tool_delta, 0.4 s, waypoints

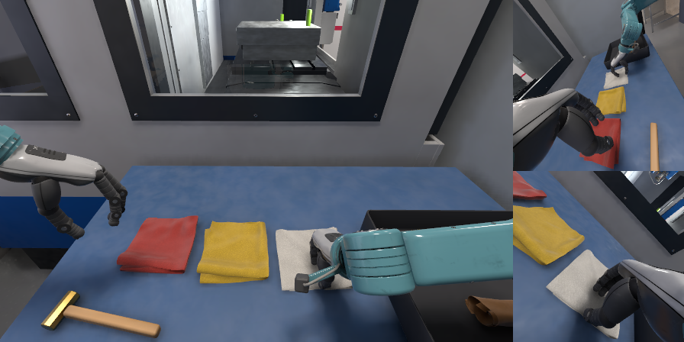R 129 448 277, 0 100 1, 0 -1 100, 35, tips 15 21 124, 21 72 125, 4 72 125. L -250 281 255, 9 98 -15, -82 -1 -58, 32, tips 15 -23 124, 21 -70 126, 4 -71 125. Base. Head 0 36. Camera 469, 0 58 81, 100 0 0

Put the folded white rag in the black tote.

R500500505499500500499t500500500i500499500m500498500 L500499500500500500499t500501500i500500500m500500500 B500501500 E500502
